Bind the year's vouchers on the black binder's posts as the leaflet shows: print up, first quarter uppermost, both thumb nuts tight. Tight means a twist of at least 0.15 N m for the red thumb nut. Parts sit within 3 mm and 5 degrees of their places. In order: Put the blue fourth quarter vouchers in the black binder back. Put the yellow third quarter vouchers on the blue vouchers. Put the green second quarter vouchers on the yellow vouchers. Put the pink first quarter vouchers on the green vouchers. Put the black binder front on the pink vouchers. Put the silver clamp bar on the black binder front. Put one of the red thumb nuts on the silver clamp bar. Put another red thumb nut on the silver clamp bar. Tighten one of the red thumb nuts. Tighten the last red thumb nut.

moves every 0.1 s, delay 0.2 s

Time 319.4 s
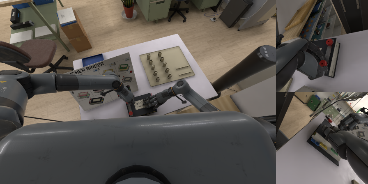C568 R537695306477597494408476470029t558603574i534645593m506653601r478645597e594610251 L483680304500600500422500563015t518467622i525434624m506436624r487460561e403581288 E496568

Rm498475520 L503500500500552500500t501480492i499512496
Rm498475520 L502500500500553501500t501481493i499511497m500508497r500499498
Rm498475520 L502500500500553501500t501482493m500507497r500499499
Rm498475520 L502500500500552501500t501483494i499510497r500499499e536494514
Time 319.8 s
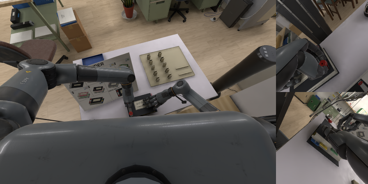C568 R537696306477597494408476470028t558603574i533643596m506653601r478645597e594610251 L484680305501600500489500599015t518467622i525435624m506436624r487459558e420582298 E496568

Rm498475520 L502500499500553500500t501484494r500499499
Ri500499502m498475520 L502500499500553500500m500507497
Rm498475521 L501500499500552501500
Ri500498502m498475521 L501500499500553500500e522487508
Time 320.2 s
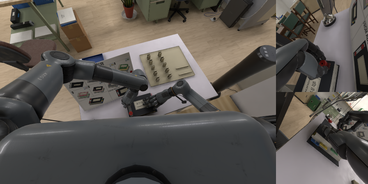C568 R536695306477597494408476470028t558603574i533643596m506653601r478645597e594610252 L484680305501600500563499577015t518467622i525435624m506436624r487458557e435580304 E496568

Ri500497503m498475521 L501500499500552500500t501483494
Rm498475521 L501500499500537500500
Ri500498501m498475520 L500500500500515500500
Rm498475520
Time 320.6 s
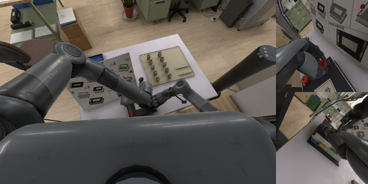C568 R536695306477597494408476470028t558603574i533643596m506653601r478645597e594610252 L485680304500600500600500509015t518467622i525435624m506436624r486457556e444575307 E496568

Rm498475520 Lt500489497i500507498m500504499
Ri500499501m498475520 Lt500490497m500503499
Ri500500501m498475520 Lt500495499i500503500m500502500
Rm498475520 L501501500t500499500i500499500m500500499
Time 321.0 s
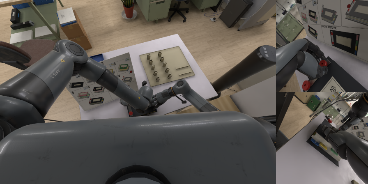C568 R536695306477597494408476470028t558603574i533642596m506653602r478645597e594610252 L485680304500600500600500496015t518467623i525435624m506436624r486457556e445574308 E496568

Rm498475520 Lt500501500m500499500
Ri500498502m498475520 L501501500500501500500t500501500i500499500m500498500
Rm498476520 Lt500502500i500498500m500498500
Ri500498502m498476520 Lt500503500i500497500m500497500
